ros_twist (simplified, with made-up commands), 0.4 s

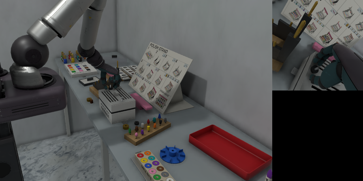R 428 205 116, 0 0 -100, 100 -6 0, 30, tips 15 24 124, 24 70 126, 6 70 125, -10 40 66, -21 39 60. Base. Camera -23 -860 599, 45 80 -40, 87 -49 1

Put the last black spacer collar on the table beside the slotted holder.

twist: {linear: {x: 0.002, y: 0.000, z: 0.000}, angular: {x: 0.00, y: 0.00, z: 0.00}}
gripper: {position: 0.021}
thumb: {thumb_x: 0.000, thumb_y: 0.012, thumb_z: 0.000}
index: {index_x: 0.000, index_y: -0.019, index_z: 0.000}
middle: {middle_x: 0.000, middle_y: -0.013, middle_z: 0.000}
ring: {ring_x: 0.000, ring_y: 0.000, ring_z: 0.000}
little: {little_x: 0.000, little_y: 0.000, little_z: 0.000}
cmd_vel: {linear: {x: 0.000, y: 0.000}, angular: {z: 0.000}}
